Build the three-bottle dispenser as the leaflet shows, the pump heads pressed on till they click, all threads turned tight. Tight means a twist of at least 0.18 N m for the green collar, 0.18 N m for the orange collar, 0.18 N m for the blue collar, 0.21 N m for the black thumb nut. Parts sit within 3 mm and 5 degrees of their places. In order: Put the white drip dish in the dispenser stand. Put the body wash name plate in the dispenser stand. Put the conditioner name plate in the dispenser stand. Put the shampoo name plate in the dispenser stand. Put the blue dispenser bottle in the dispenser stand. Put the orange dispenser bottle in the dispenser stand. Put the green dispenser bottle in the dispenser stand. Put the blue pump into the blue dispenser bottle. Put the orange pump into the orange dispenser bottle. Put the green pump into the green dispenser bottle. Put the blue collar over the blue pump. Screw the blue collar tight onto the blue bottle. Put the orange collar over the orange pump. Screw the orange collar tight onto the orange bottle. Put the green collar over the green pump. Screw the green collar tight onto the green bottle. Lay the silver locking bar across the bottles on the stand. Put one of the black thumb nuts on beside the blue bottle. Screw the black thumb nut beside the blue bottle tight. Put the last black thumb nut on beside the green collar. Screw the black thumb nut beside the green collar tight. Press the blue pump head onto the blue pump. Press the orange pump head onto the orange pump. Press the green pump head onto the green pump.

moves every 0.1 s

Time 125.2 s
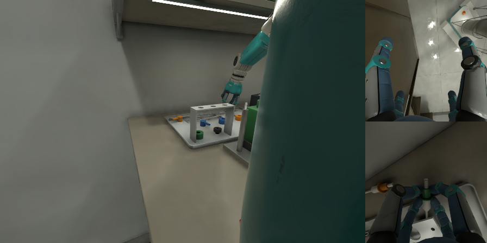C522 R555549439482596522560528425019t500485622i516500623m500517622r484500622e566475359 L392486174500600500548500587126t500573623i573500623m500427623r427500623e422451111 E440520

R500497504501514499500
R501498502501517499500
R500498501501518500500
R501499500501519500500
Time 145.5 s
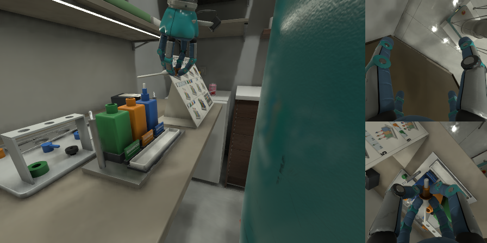C522 R495503350483593533465526410017t500485622i516500622m500515623r484500622e573453352 L393486174500600500548500587126t500573623i573500623m500427623r427500623e421452111 E440520

R488492502510480501500i490498495m498487493r514498493 L501499496500499500500
R482491504512474502500i490498495m498487493r514498493 L499500497
R486489503514471503500i490498495m498487493r514498493
R492488502515471503500i490498495m498487493r514498493 L504497499
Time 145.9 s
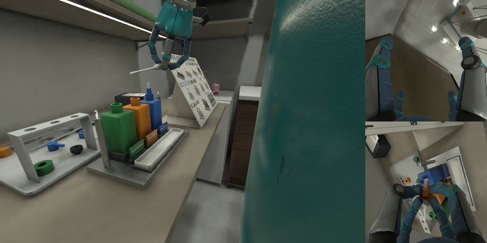C522 R488499351466585540500542409017t500485622i516500622m500515623r484500622e576451351 L393486173500600500548500588126t500573623i573500623m500427623r427500623e423451110 E440520

R492488503515471503500i490498495m498487493r514498493 L502498501
R489489504515471503500i490498495m498487493r514498493 L498499503500501500500
R489490504516471504500i490498495m498487493r514498493
R490490502517471504500i490498495m498487493r514498493
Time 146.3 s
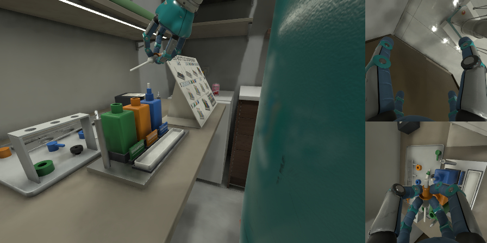C522 R483495352443573538533563429017t500485622i516500622m500515623r484500622e584446344 L392486174500600500549500587126t500573623i573500623m500427623r427500623e422452111 E440520

R491490500518471504500i490498495m498487493r514498493
R490491500519471505500i490498495m498487493r514498493
R489492499519472506500i490498495m498487493r514498493
R490493497520473506500i490498495m498487493r514498493
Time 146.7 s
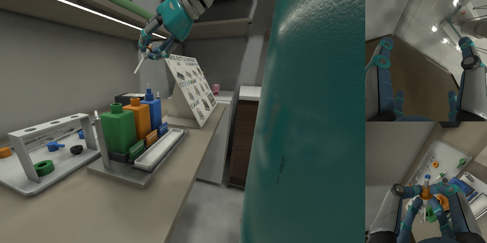C522 R478491352423558528549581467017t500485622i516500622m500515623r484500622e589441337 L393486174500600500549500587126t500573623i573500623m500427623r427500623e422452111 E440520

R492493496521475507500i490498495m498487493r514498493
R493494495521475508500i490498495m498487493r514498493
R494495494522476508500i490498495m498487493r514498493
R495497493522477509500i490498495m498487493r514498493
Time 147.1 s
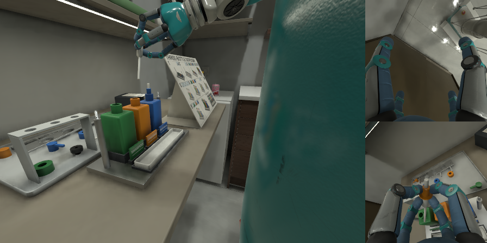C522 R474489349409540513541590513017t500485622i516500622m500515623r484500622e591442336 L393486174500600500549500587126t500573623i573500623m500427623r427500623e422452111 E440520

R496498494520480508500i490498495m498487493r514498493
R496499495518483507500i490498495m498487493r514498493
R497500495517484507500i490498495m498487493r514498493
R497501494517483507500i490498495m498487493r514498493
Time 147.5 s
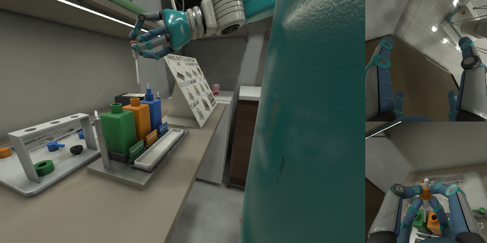C522 R473488346404527497522586546017t500485622i516500622m500515623r484500622e594453339 L393486174500600500549500587126t500573623i573500623m500427623r427500623e422452111 E440520

R497502494518483508500i490498495m498487493r514498493
R498503495519482508500i490498495m498487493r514498493e496511507
R498504497519483508500i490498495m498487493r514498493e491501508
R499508498514488506500i490498495m498487493r514498493e489498508 L500499500
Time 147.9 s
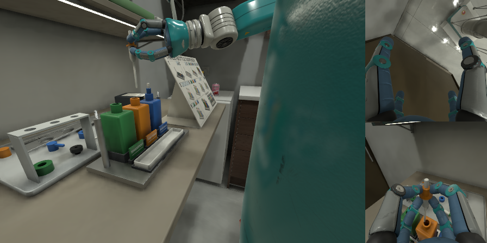C522 R472490344404518478497572570017t500485622i516500622m500515623r484500622e592458343 L393486174500600500549500587126t500573623i573500623m500427623r427500623e422452111 E440520

R500509499508493503500i490498495m498487493r514498493
R501506500504497501500i490498495m498487493r514498493
R500501500i490498495m498487493r514498493
Ri490498495m498487493r514498493
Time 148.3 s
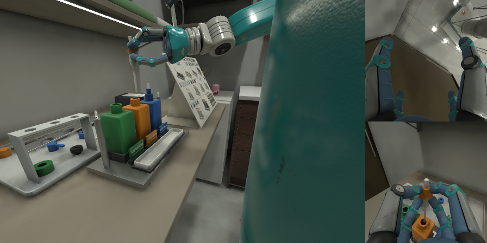C522 R471492344405517475493568573017t500485622i516500622m500515623r484500622e590458344 L392486174500600500549500587126t500573623i573500623m500427623r427500623e422452111 E440520

Ri490498495m498487493r514498493
Ri490498495m498487493r514498493
R499501497499499500500i490498495m498487493r514498493
R498504495499498501500i490498495m498487493r514498493
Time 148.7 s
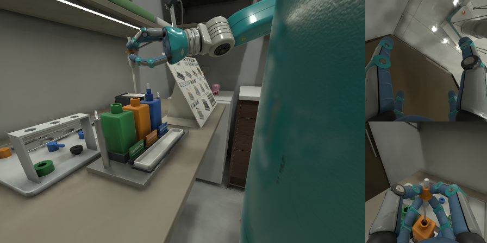C522 R471493343405516474492568572017t500485622i516500622m500515623r484500622e589458345 L392486174500600500549500587126t500573623i573500623m500427623r427500623e422452111 E440520

R498509497499498501500i490498495m498487493r514498493
R499514499i490498495m498487493r514498493e490495506
R500521500i490498495m498487493r514498493e487493508
R501527500i490498495m498487493r514498493e483494509
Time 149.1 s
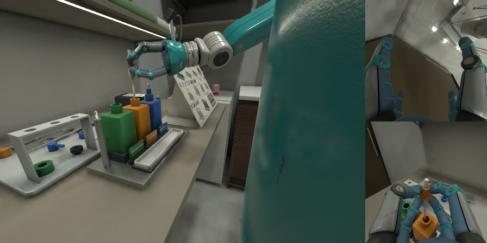C522 R471501342405515473491569572017t500485622i516500622m500515623r484500622e585457347 L392486174500600500549500587126t500573623i573500623m500427623r427500623e422452111 E440520

R501528500501500500500i490498495m498487493r514498493
R501528500i490498495m498487493r514498493
R500521499i490498495m498487493r514498493
R501513499i490498495m498487493r514498493
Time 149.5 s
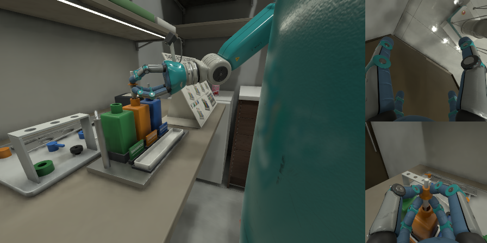C522 R471511342405515473491569572017t500485622i516500622m500515623r484500622e577455351 L392486174500600500549500587126t500573623i573500623m500427623r427500623e422452111 E440520

R501506500i490498495m498487493r514498493
Ri490498495m498487493r514498493
Ri490498495m498487493r514498493
Ri490498495m498487493r514498493
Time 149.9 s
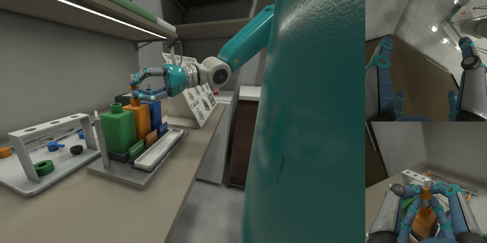C522 R471513343405516473491569572017t500485622i516500622m500515623r484500622e575455352 L392486174500600500549500587126t500573623i573500623m500427623r427500623e422452111 E440520

Ri490498495m497487493r514498493
Ri490498495m497487493r514498493
R501498499i490498495m497487493r514498493
Ri490498495m497487493r514498493
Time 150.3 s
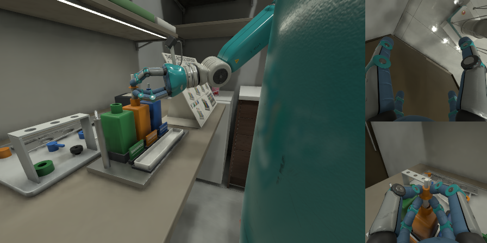C522 R471513342405516473491569572017t500485622i516500622m500515623r484500622e576455352 L392486174500600500549500587126t500573623i573500623m500427623r427500623e422452111 E440520

R501498499i490498495m497487493r514498493
Ri490498495m497487493r514498493
Ri490498495m497487493r514498493
Ri490498495m497487493r514498493
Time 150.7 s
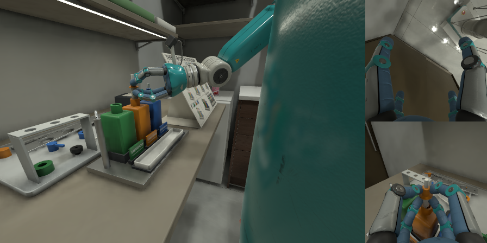C522 R471512342405516473491569572017t500485622i516500622m500515623r484500622e576455352 L392486174500600500549500587126t500573623i573500623m500427623r427500623e422452111 E440520

Ri490498495m497487493r514498493
R500501500i490498495m497487493r514498493
R500503500i490498495m497487493r514498493
R501504500i490498495m497487493r514498493
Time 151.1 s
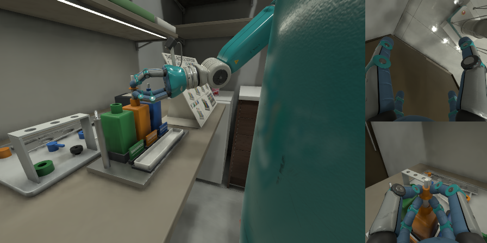C522 R471513342405516473491569572017t500485622i516500622m500515623r484500622e575455352 L392486174500600500549500587126t500573623i573500623m500427623r427500623e422452111 E440520

R501503499i490498495m497487493r514498493
R501503499i490498495m497487493r514498493
R500502500i490498495m497487493r514498493
Ri490498495m497487493r514498493
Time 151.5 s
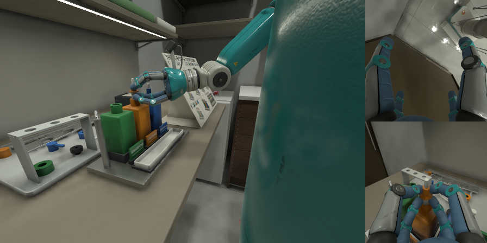C522 R471515342405515473491569572017t500485622i516500622m500515623r484500622e574456353 L392486174500600500549500587126t500573623i573500623m500427623r427500623e422452111 E440520

Ri490498495m497487493r514498493
Ri490498495m497487493r514498493
Ri490498495m497487493r514498493
Rt500505498i494499498m498493497r508499497
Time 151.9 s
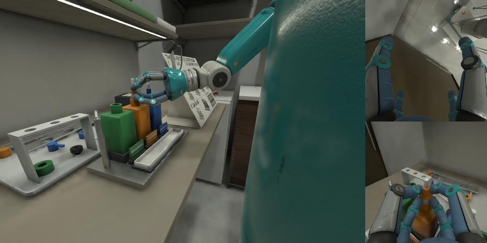C522 R471515342405516473491569572017t500485622i516500622m500515623r484500622e573456353 L392486174500600500549500587126t500573623i573500623m500427623r427500623e422452111 E440520

Rt500501500i499500500m500499500r501500500e503503500
Rt500499500i501500500m500501500r499500500
Rt500498500i502500500m500502500r498500500
Rt500497499i504500499m500503499r496500499
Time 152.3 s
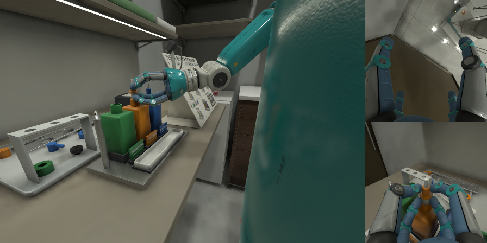C522 R471515342405515473491569572021t500482622i518500623m500517623r481500623e574456353 L392486174500600500549500587126t500573623i573500623m500427623r427500623e422452111 E440520

Rt500492500i508500500m500509500r492500500
Rt500490500i509500500m500511500r491500500
Rt500494501i506500501m500508500r494500501
Rm500506501
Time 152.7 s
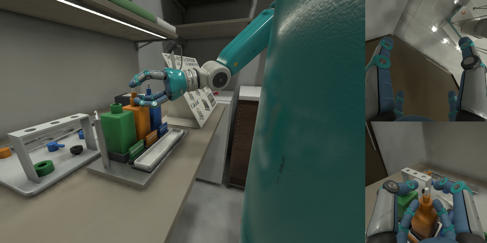C522 R471515342405515473491569572039t500473623i526500623m500526623r474500623e574456353 L392486174500600500549500587126t500573623i573500623m500427623r427500623e422452111 E440520

Rm500502500
R501498500i501500500
R503497500
R505497500
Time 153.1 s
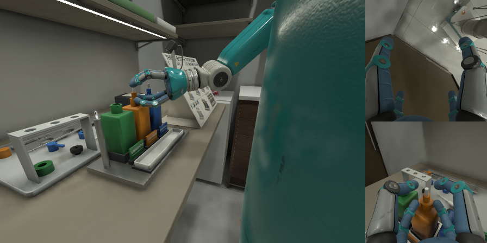C522 R471515342405515473491569572040t500474623i526500623m500527623r473500623e575456353 L392486174500600500549500587126t500573623i573500623m500427623r427500623e422452111 E440520

R507496501
R509496502
R512494503
R516492503
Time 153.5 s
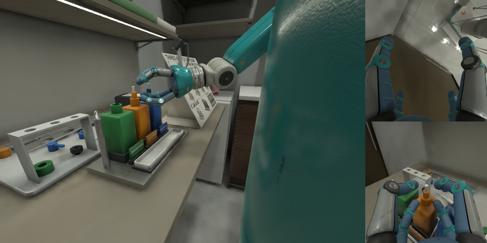C522 R476513344405515473491569572040t500474623i527500623m500527623r473500623e579456351 L392486174500600500549500587126t500573623i573500623m500427623r427500623e422452111 E440520

R518489504
R516490504
R508494502
hold
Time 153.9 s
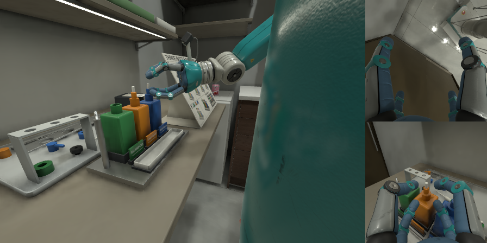C522 R480510345405515473491569572040t500474623i527500623m500527623r473500623e586456346 L392486174500600500549500587126t500573623i573500623m500427623r427500623e422452111 E440520

hold
hold
R498494500496504497500t500502500i498500500m500498500r503500500
R494489500491509493500t500505498i493500498m500493498r508500497
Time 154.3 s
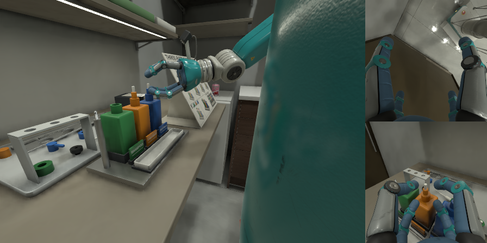C522 R479509345404518476496572569038t500475623i526500623m500526623r474500623e587455346 L392486174500600500549500587126t500573623i573500623m500427623r427500623e422452111 E440520

R489485500487514490500t500502499i498500499m500498499r503500499
R487484500485517488500t500499500i501500500m500500501r499500500
R490487500488514490500t500497501i503500501
R494492500492509493500m500502501r497500501
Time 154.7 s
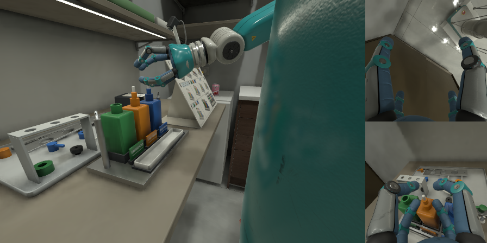C522 R475504346405530492521582554037t500475623i525500622m500525623r476500623e590455343 L392486174500600500549500587126t500573623i573500623m500427623r427500623e422452111 E440520

R496494502494507496500i501500501
R496495500494506496500
R496495498494504495500
R496495499495505496500
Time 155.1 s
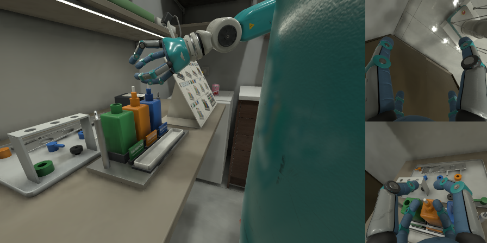C522 R473503345407537496531584545038t500474623i526500623m500526623r475500623e591458343 L392486174500600500549500587126t500573623i573500623m500427623r427500623e422452111 E440520

R495495501495506496500
R493494502493508495500
R487493504486513491500e482491511
R479491507479517487500e467473517
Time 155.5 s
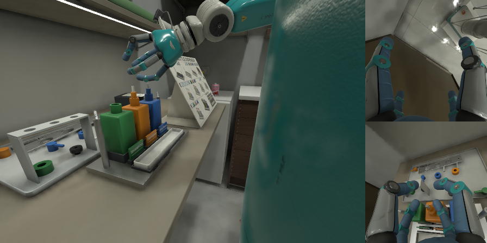C522 R468501347412548504547585525038t500474623i526500623m500526623r475500623e588460346 L393486174500600500549500587126t500573623i573500623m500427623r427500623e421451111 E440520

R475495512474518485500e458467518
R474500514472517485500e456472516
R474507515471515486500
R474513516470514488500
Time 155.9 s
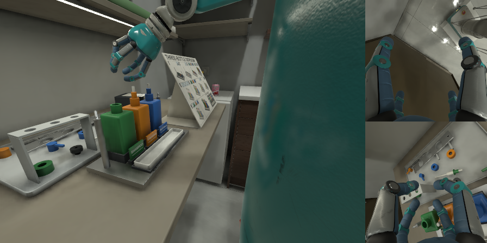C522 R457503353427568499567571478038t500474623i526500623m500526623r475500623e569448352 L393486174500600500549500587126t500573623i573500623m500427623r427500623e422452111 E440520

R474515518471515489500
R476519517471517488500
R480523515472518487500
R483526514474519485500
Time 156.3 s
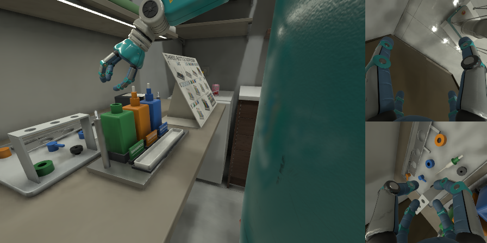C522 R447514360441579485567538436038t500474623i526500623m500526623r475500623e549446356 L392486174500600500549500587126t500573623i573500623m500427623r427500623e422452111 E440520

R486528512477521483500
R490529509480522482500
R494531507482523481500
R497532506483523480500
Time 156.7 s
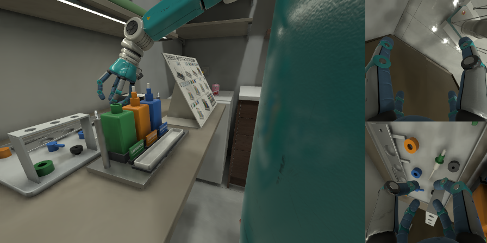C522 R443527363459588477546498411038t500474623i526500623m500526623r475500623e532450357 L392486174500600500549500587126t500573623i573500623m500427623r427500623e422452111 E440520

R498529504485521481500
R499526503487518483500e467513495
R500521502490514487500
R501514501493510491500
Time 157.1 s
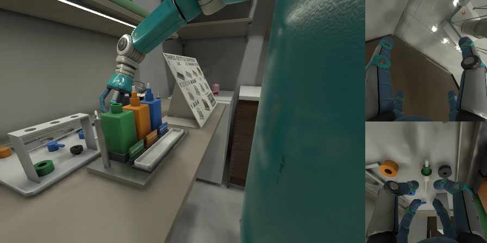C522 R443539365474591469520474405038t500474623i526500623m500526623r475500623e518456355 L392486174500600500549500587126t500573623i573500623m500427623r427500623e422452111 E440520

R502507501496505495500
hold
hold
R500499499
